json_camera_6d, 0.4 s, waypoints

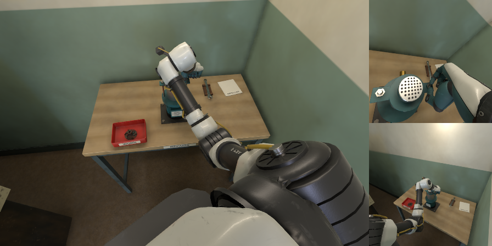R 13 -190 774, -9 54 84, 46 -72 52, 2, tips 16 34 106, 18 57 108, 6 44 67, -10 42 60, -22 40 54. Base. Head -36 54. Camera 732, 0 -59 -81
{"arm": {"position": [0.013, -0.190, 0.774], "rotation": [-0.885, -0.430, 0.180, 0.457, -0.723, 0.518], "gripper": 0.002, "thumb": [0.016, 0.034, 0.106], "index": [0.018, 0.057, 0.108], "middle": [0.006, 0.044, 0.067], "ring": [-0.010, 0.042, 0.060], "little": [-0.022, 0.040, 0.054]}, "base": [0.000, 0.000, 0.000], "head": [-0.630, 0.934]}

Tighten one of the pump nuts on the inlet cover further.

{"arm": {"position": [0.012, -0.190, 0.774], "rotation": [-0.867, -0.458, 0.198, 0.490, -0.708, 0.509], "gripper": 0.000, "thumb": [0.021, 0.051, 0.096], "index": [0.021, 0.041, 0.098], "middle": [0.006, 0.044, 0.066], "ring": [-0.010, 0.042, 0.058], "little": [-0.021, 0.041, 0.053]}, "base": [0.000, 0.000, -0.001], "head": [-0.630, 0.934]}
